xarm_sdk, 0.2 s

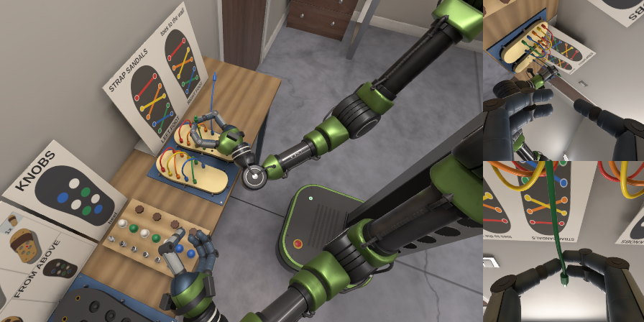R 637 130 1007, 96 3 29, 1 99 -14, 2, tips 0 -10 131, 12 7 132, -12 10 131. L 493 417 1064, 55 -83 -13, 51 21 83, 27, tips 0 22 129, 12 -22 130, -12 -21 130. Base. Camera 359 503 1586, 16 -46 -87, -93 -37 3
right.set_servo_cartesian([637.4, 130.1, 1007.4, -25.8, 71.0, -25.2])
right.set_gripper_position(11)
right.move_thumb(0.0, -10.3, 130.8)
right.move_index(11.5, 6.6, 132.0)
right.move_middle(-11.5, 10.2, 131.2)
left.set_servo_cartesian([493.0, 417.4, 1064.5, 99.0, 32.4, 38.5])
left.set_gripper_position(179)
left.move_thumb(0.0, 22.4, 129.4)
left.move_index(11.5, -21.7, 130.2)
left.move_middle(-11.5, -21.0, 130.1)
base.move(0.0, 0.0, 0.0)

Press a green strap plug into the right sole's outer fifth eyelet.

right.set_servo_cartesian([637.7, 129.7, 1008.0, -25.8, 71.0, -25.2])
right.set_gripper_position(0)
right.move_thumb(0.0, -4.9, 128.4)
right.move_index(11.5, 4.5, 129.4)
right.move_middle(-11.5, 5.5, 129.7)
left.set_gripper_position(180)
left.move_thumb(0.0, 22.1, 129.4)
left.move_index(11.5, -21.5, 129.8)
left.move_middle(-11.5, -20.3, 129.7)
base.move(-0.1, -0.1, 0.0)
